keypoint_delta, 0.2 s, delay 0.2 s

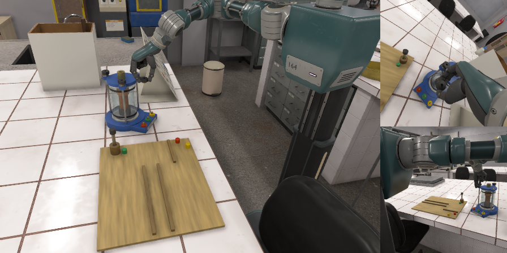R -157 417 953, 0 100 0, -100 0 -8, 21, tips 15 26 124, 24 63 126, 7 61 125, -10 42 56, -22 42 51. Base. Camera 644, 2 55 84, 100 -4 0

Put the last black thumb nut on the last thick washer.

R469475565486501493517501512t502515496i499492498m500494498r499500500l500500500 B500500500
